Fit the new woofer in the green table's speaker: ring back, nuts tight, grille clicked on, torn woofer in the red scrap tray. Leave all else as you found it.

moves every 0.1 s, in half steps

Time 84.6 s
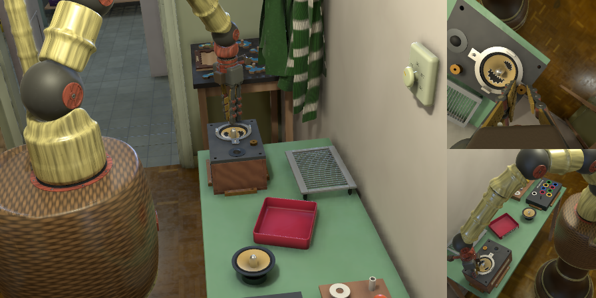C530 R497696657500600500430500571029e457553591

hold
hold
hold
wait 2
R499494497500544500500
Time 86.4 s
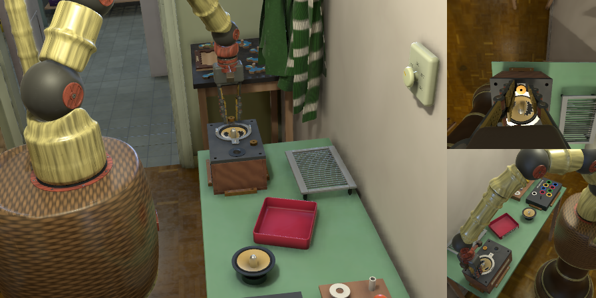C530 R497696657500600500600500503032e457553591

R498496496500614500500
R499496497500614500500
R499496497500614500500
R498496499500612500500
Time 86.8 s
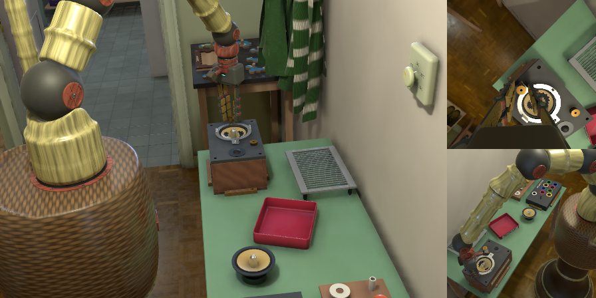C530 R497696657500600500573500432032e457553591

R497496498501612498500
R497496498501612498500
R498494496500614500500
R499494497500614500500
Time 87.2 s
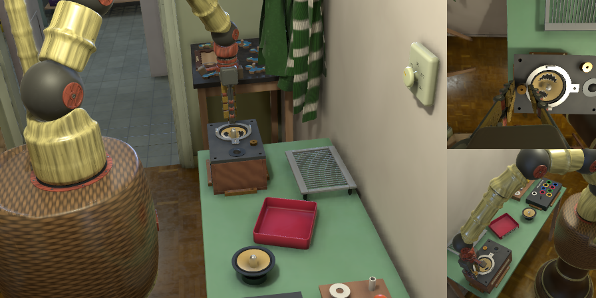C530 R497696657500600500504500400032e457553591

R499496497500614500500
R498498496500612500500
R498496496500612500500
R499496497500614500500
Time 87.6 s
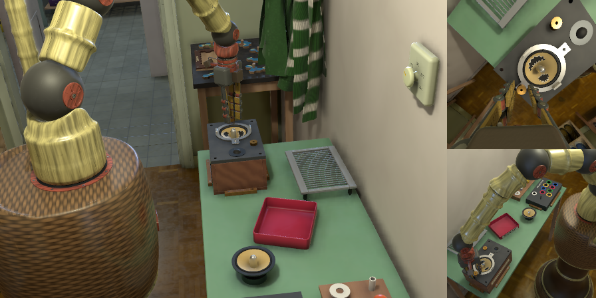C530 R497696656500600500433500426032e457553591

R498494499500614500500
R498496499500614500500
R498496499501612498468
R497496498501612498500
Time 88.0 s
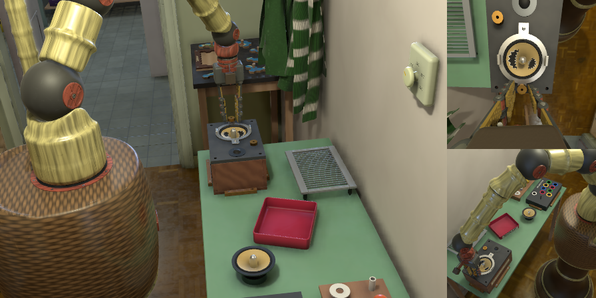C530 R497696657500600500400500495032e457553591

R498496496500606500500
R498496496500570500500
R499496497500530500500
hold
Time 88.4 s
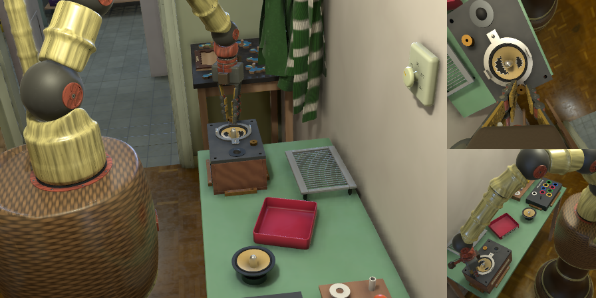C530 R497696656500600500406500535021e457553591

hold
hold
hold
R501496498501456498500
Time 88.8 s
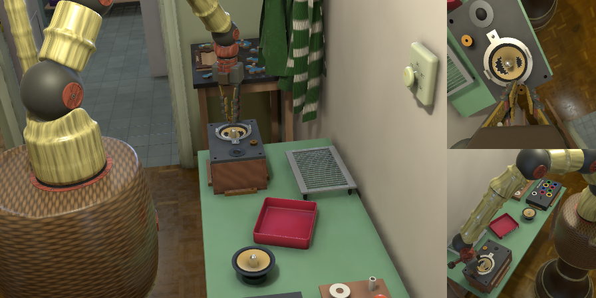C530 R497696656500600500406500534021e457553591

R501496498501414498500
R501496498501388498500
R501496498501386498500
R501496498500384500500
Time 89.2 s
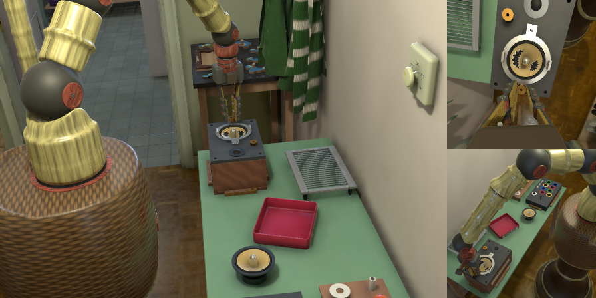C530 R497696656500600500407500462021e457553591

R500496500500384500500
R498496499502384501500
R498496499503384499500
R499496497503386499500
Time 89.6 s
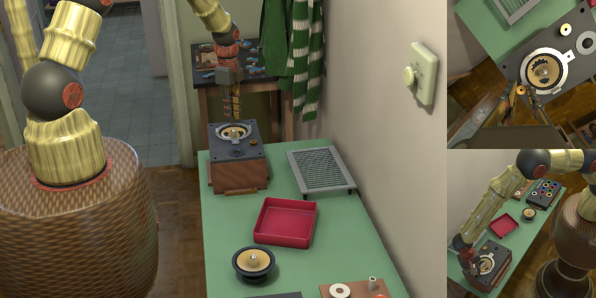C530 R497696656500600500462500407021e457553591

R498496499501386498500
R498496499500386500500
R498496499500386500500
R498496499500388500500
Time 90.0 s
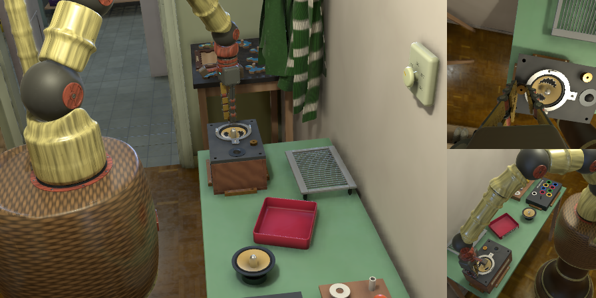C530 R497696656500600500538500408021e457553591

R498496499500388500500
R498496499500386500500
R499496497500386500500
R499496497503386499500
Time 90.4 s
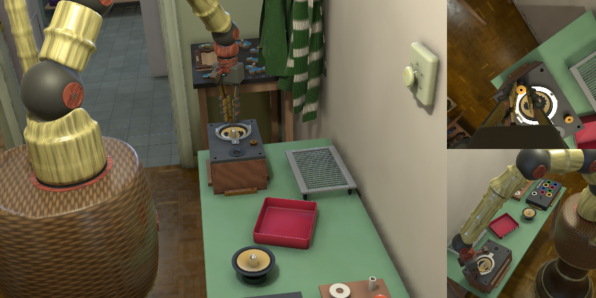C530 R497696657500600500592500461021e457553591

R498496496502388501500
R498496496500388500500
R497496498500386500500
R498496499501386498500
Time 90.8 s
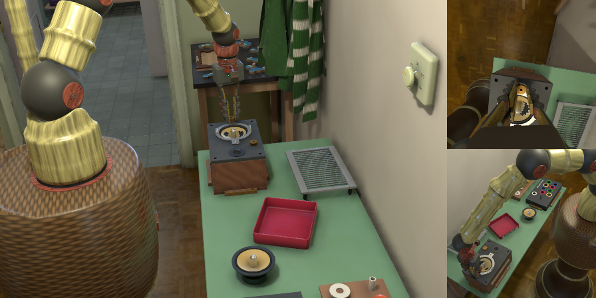C530 R497696657500600500593500538021e457553591

R498496496500386500500
R498494496500388500500
R498494496500388500500
R499494497500386500500
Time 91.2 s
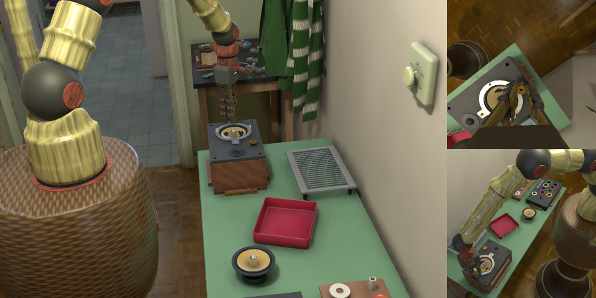C530 R497695657500600500540500592021e457553591

R499494497500386500500
R499494497500386500500
R499492497501388498500
R499492497501388498500
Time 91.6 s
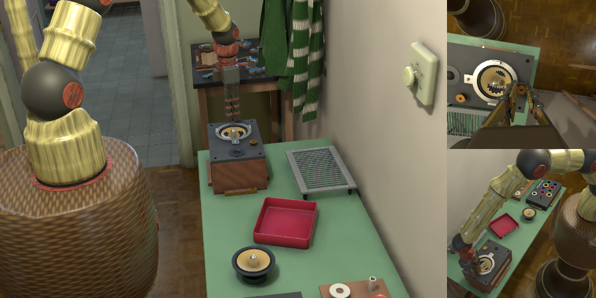C530 R497695657500600500464500593021e457553591

R499492497500394500500
R499494497500430500500
R497496498500470500500
R497496498
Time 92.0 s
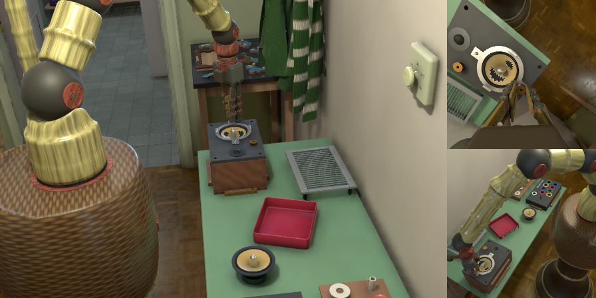C530 R497695657500600500429500571021e457552591

hold
hold
R499486497502516501500
R498476496502532501500
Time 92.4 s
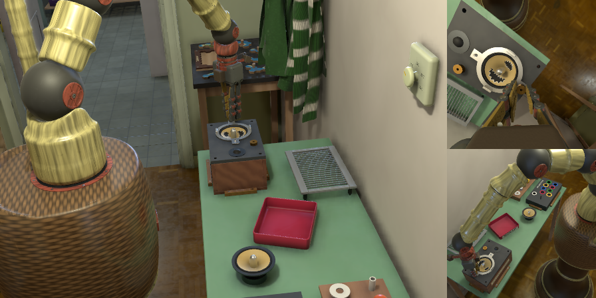C530 R497694657500600500434500575021e457552591

R496468488500540500500
R491470474498542499500
R485478451500542500500
R479488428500542500500
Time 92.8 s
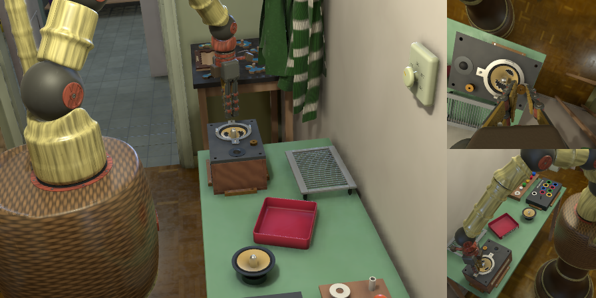C530 R496689650500600500459500591021e455546587

R471496406500540500500
R469496395500540500500
R469498392499540502500
R470496398499542502500
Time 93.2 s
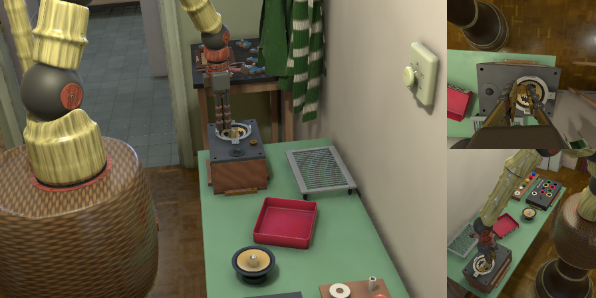C530 R490689630500600501486499599021e453538577

R474500413497542501500
R481504432497540501500
R486514457497540501500
R492522476500540500500
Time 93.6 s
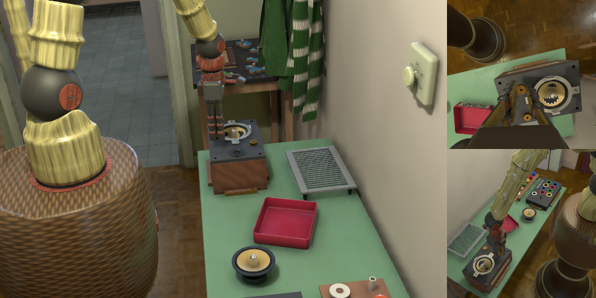C530 R487691618500600500514500599021e452534572

R496528488500540500500
R497526493500540500500
R499524497500532500500
R497520498500522500516
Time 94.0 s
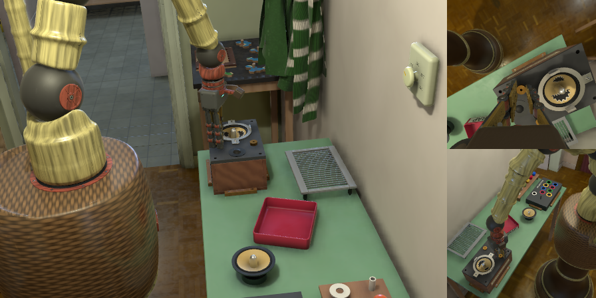C530 R487698617500600500538500593021e454538574

R497510498
R497502498501504498500
hold
hold
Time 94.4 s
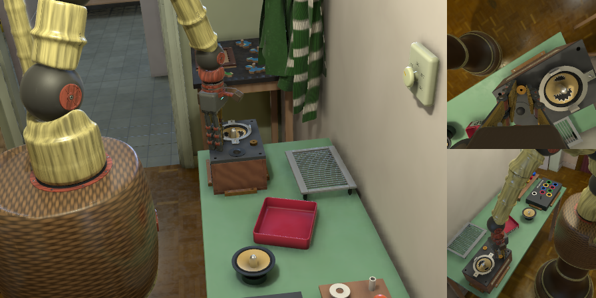C530 R487699617500600500541499591025e454539574

hold
hold
R499496497
hold
hold
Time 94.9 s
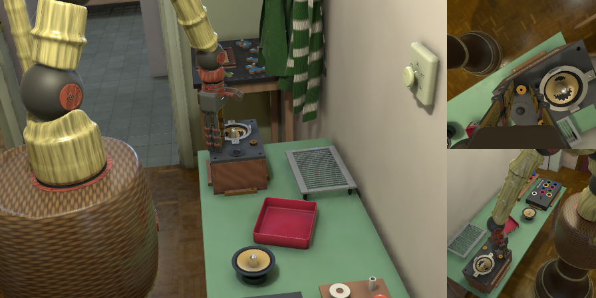C530 R487699617500600500541500591037e455539574

R499488497500516500500
R498476499500532500540
R501462503500540500540
R503458509500540500540
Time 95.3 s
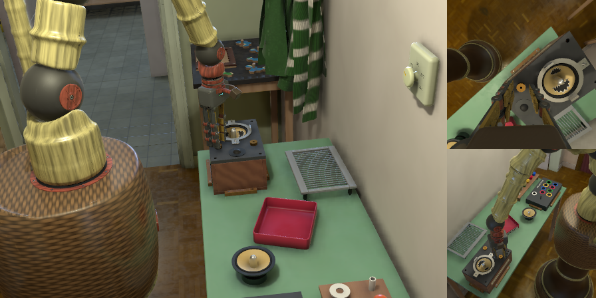C530 R487694618500600500559500581037e453536573

R514468526500542500540
R526486544500542500540
R535502562500542500540
R541510571500540500540
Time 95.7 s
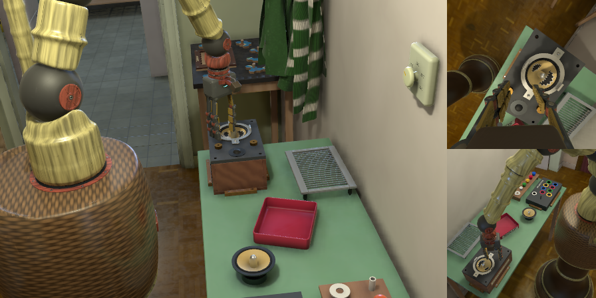C530 R492692628500600500580500561059e455538576

R538508569500540500540
R531506554500538500540
R520500538503532499540
R512498522503528499540
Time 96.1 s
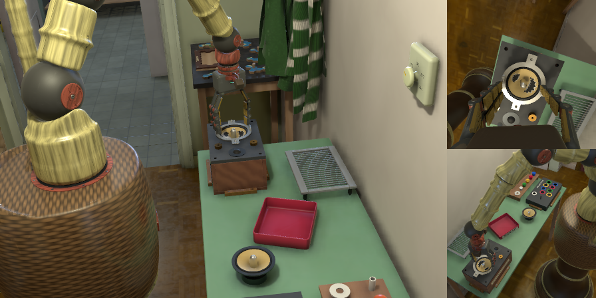C530 R498694639499600500592501539094e458545582

R505496511501544498540
R501498503501562498534
R498498499501550498500
Re513502513
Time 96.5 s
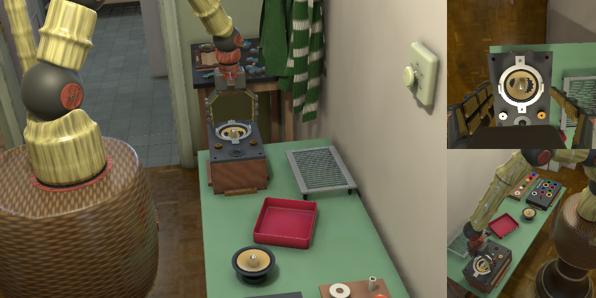C530 R499694640500600500600500507129e458546583

hold
hold
hold
R498496496500500500500
hold
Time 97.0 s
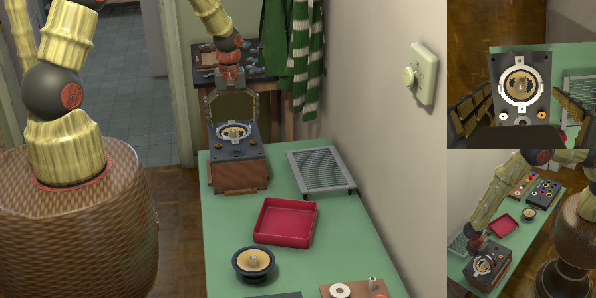C530 R499694640500600500600500508132e458545583

R498500496
R497506498
R497516498500498500500
R497526498
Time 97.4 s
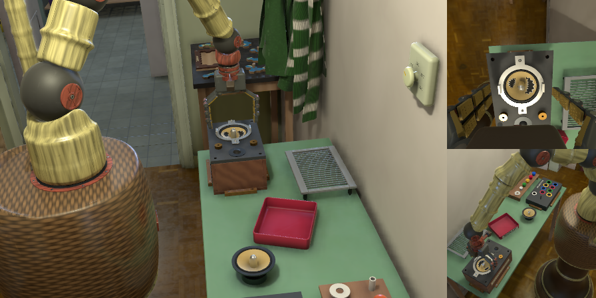C530 R499696640500600500600500508132e459546584

R498528496
R499522497
R499510497
hold
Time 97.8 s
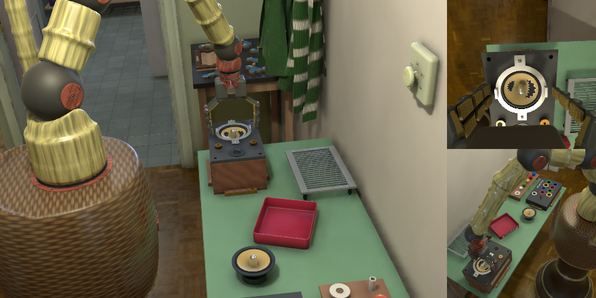C530 R499701640500600500600500508132e460550585

hold
R498496499
R498498499500500500479
hold
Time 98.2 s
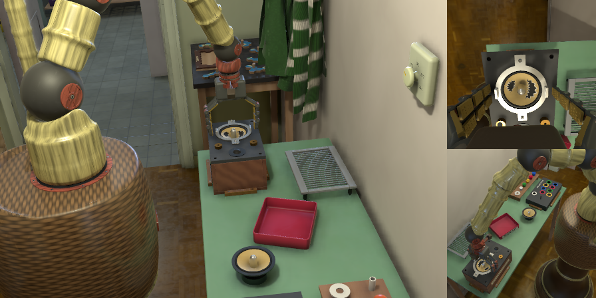C530 R499702640500600500600500508132e460550585

hold
hold
hold
hold
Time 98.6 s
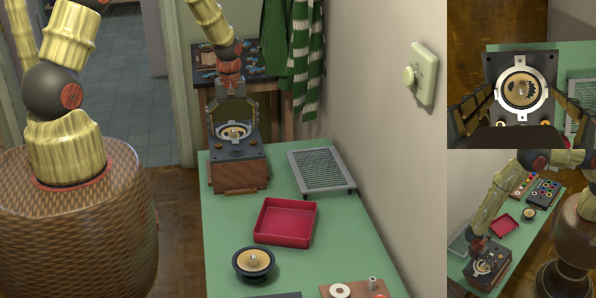C530 R499702640500600500600500508125e460550586

hold
hold
hold
hold
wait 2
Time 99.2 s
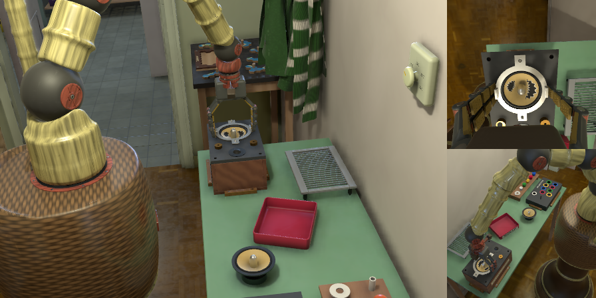C530 R499702640500600500600500508115e460550586

R498488496
R498478496
R499464497
R501458496
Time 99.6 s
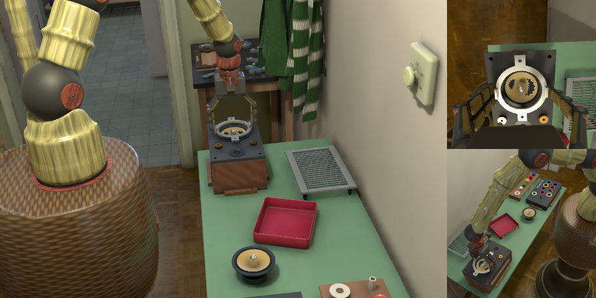C530 R499697639500600500600500508115e459548584

R503448488
R511446473500498500500
R527458446500496500500
R540480419500496500500
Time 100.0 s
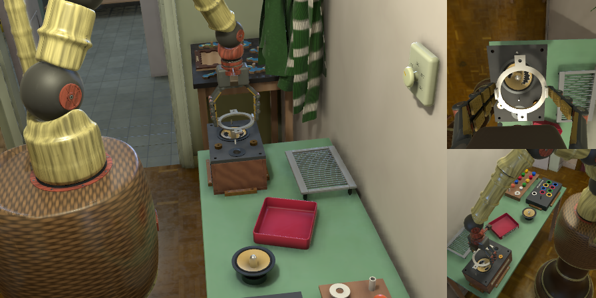C530 R502689633500600500599500510115e459541579

R552494397500494500500
R555496393500494500500
R558494392500494500500
R555496393498494499500
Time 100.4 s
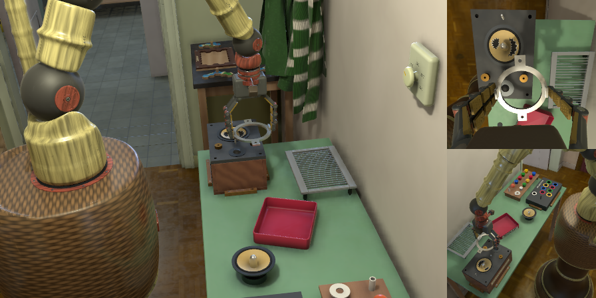C530 R514689612500600501599500514115e466537568

R553498391498494499500
R555496393498494499500
R556496391498494499500
R556498391498494499500
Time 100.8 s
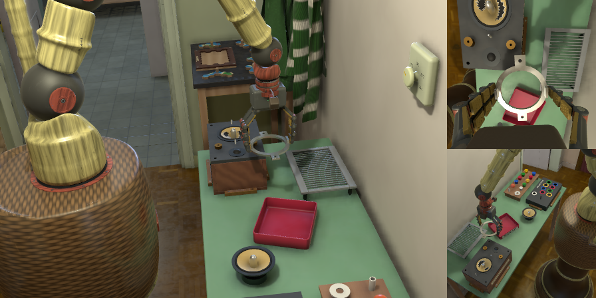C530 R526689591500600501598500519115e472536556

R556502391498494499500
R556504391498494499500
R556510391498494499500
R555514393498494499500
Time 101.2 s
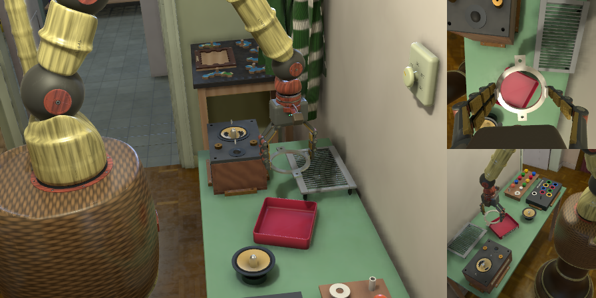C530 R538691569500600501597500523115e479537545

R554522394498494499500
R554526394498494499500
R553534396498494499500
R553536399498492499500
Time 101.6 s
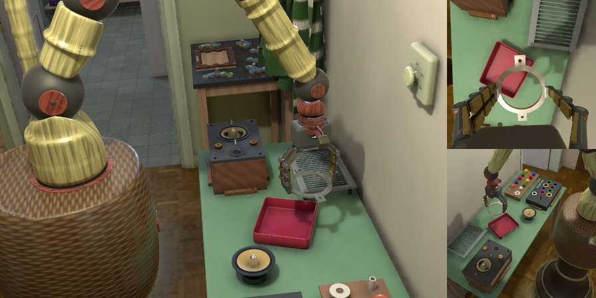C530 R549697549499600501596501527115e488542534

R553540399498494499500
R553542399499494497500
R551546399499494497500
R548552407499494497500
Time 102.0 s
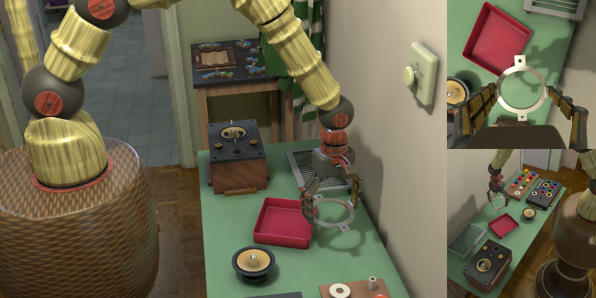C530 R560707529499600501595500532115e497551523

R537562426498494499500
R527572448
R513578473
R505574489
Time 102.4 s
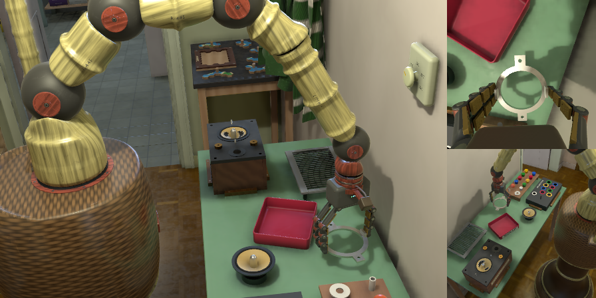C530 R565721519499600501594501534115e504564516

R498560499
R499540502
R499518502
hold
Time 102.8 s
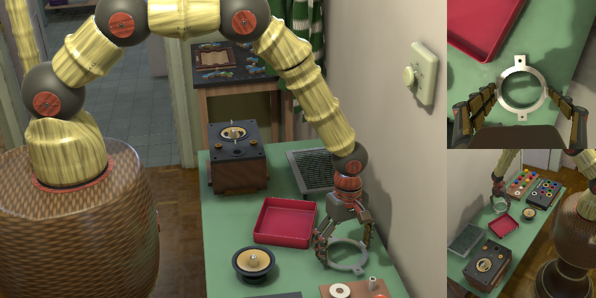C530 R565729519500600500594500534115e507572516

hold
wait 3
R499496502
R498496503
hold
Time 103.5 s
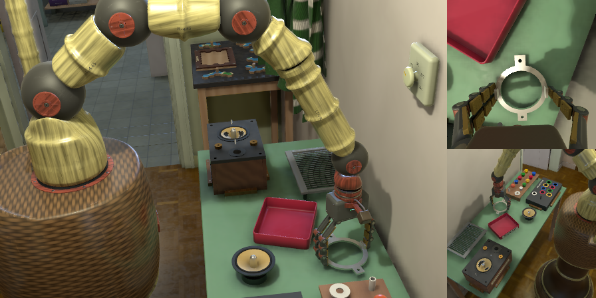C530 R566729520500600500594500534115e507572517

hold
R498496499
hold
R498500499
R497504498
R497510498
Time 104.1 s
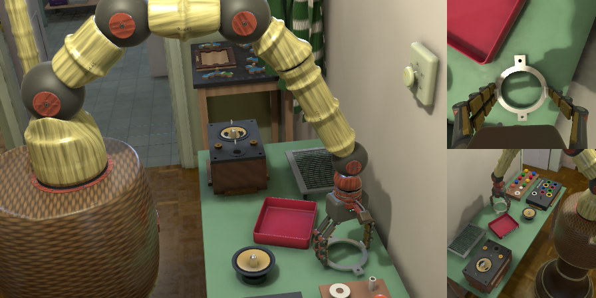C530 R565730520500600500594500534115e507573517

R497512498
R497512501
R497510501
R497506501
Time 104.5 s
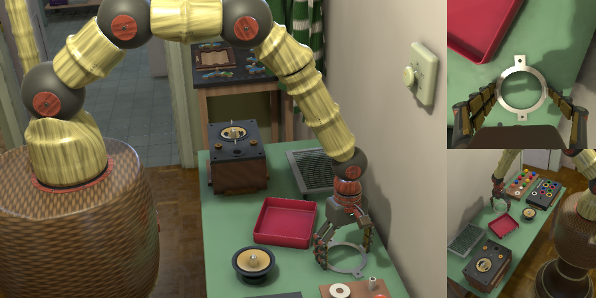C530 R565733520500600500594500534115e508575516

hold
hold
R498496499
hold
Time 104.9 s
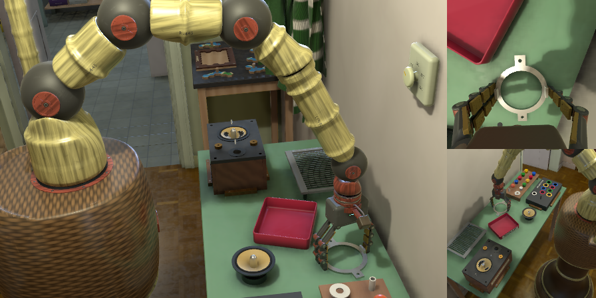C530 R565733520500600500594500534115e508575516

hold
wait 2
R497498501500500500517
hold
hold
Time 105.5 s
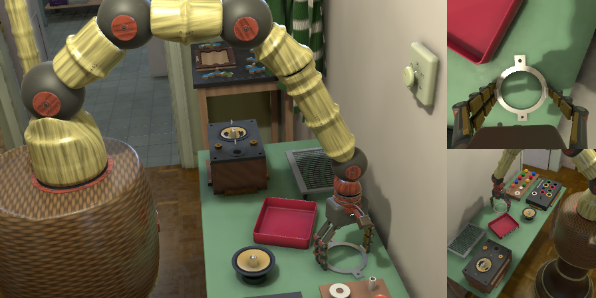C530 R566733520500600500594500534115e508575516

hold
hold
hold
hold
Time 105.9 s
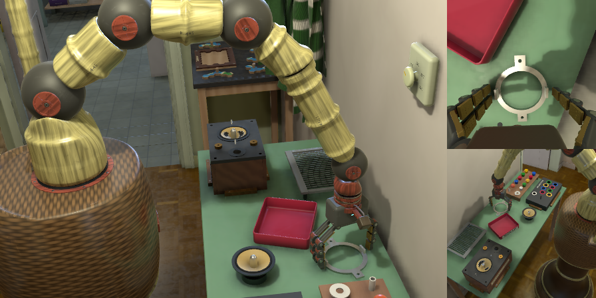C530 R566733520500600500594500534132e508576516

hold
R498494499
R498486499
R496472499500500500460
R496450499500500500460
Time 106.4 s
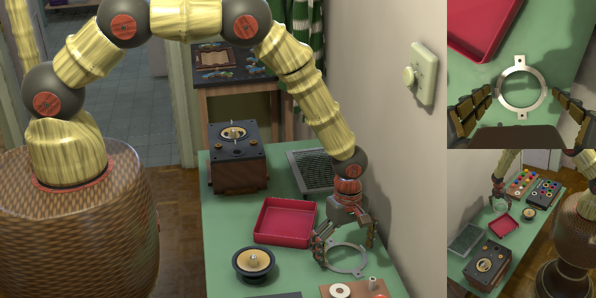C530 R565731520500600500594500534132e507574516

R496430502500500500460
R494410513
R484408528500502500460
R469420554500504500460
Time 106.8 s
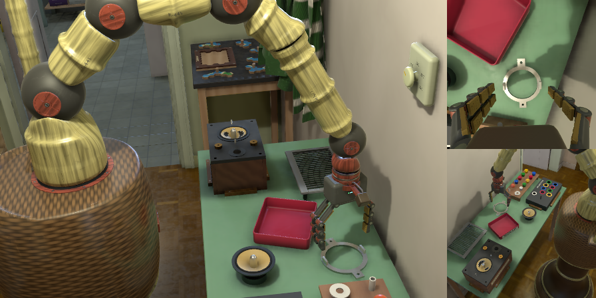C530 R564716522501600500594499533115e502561518

R455438578499506502460
R449450594499506502460
R450452596500506500460
R448454595502506501460
